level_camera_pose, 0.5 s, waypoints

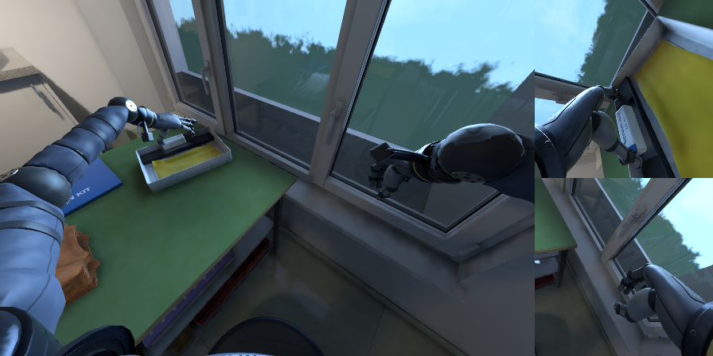R 265 349 296, 0 100 0, 14 0 99, 22, tips 15 28 124, 23 66 125, 6 66 126, -10 40 66, -22 39 59. L -361 450 644, -16 94 31, -80 6 -59, 96, tips 12 23 116, 21 -111 121, 5 -110 123, -18 -145 98, -35 -116 93. Base. Camera 501, 0 72 69, 100 0 0
R566587324500600500514500599022t500500500i500500500m500500500r500500500l500500500 L410612411484594531420506441096t500500500i500500500m500500500r500500500l500500500 B500500500

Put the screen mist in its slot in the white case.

R566587324500600500514500599023t500499501i501501501 L409615411484594531420506441096t502476508i499518505m500511501l499498497
